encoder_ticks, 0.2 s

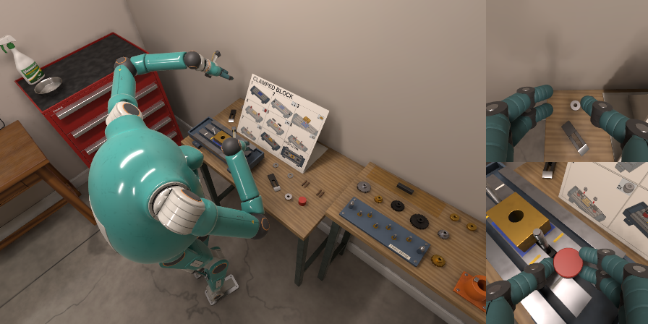R joints 43 18 -43 123 30 -86 106, 387 81 97, 37 55 -75, 83 -56 0, 24, tips 0 -21 145, 12 21 146, -12 20 146. L joints 54 88 -39 113 58 -62 145, 559 395 226, 69 8 -72, 12 -99 0, 30, tips 0 24 145, 12 -23 146, -12 -23 146. Torso joints 475. Base. Camera 5 -710 1066, 28 56 -78, 82 -56 -11
2534,2250,1557,3443,2394,1072,3259,24,0,-21,145,12,21,146,-12,20,146,2657,3045,1605,3333,2712,1343,3693,30,0,24,145,12,-23,146,-12,-23,146,475,0,0,2048

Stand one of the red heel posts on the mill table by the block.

2528,2253,1552,3437,2392,1077,3254,10,0,-6,140,12,9,142,-12,11,143,2657,3045,1605,3333,2712,1343,3693,30,0,24,145,12,-23,146,-12,-23,146,475,0,0,2048
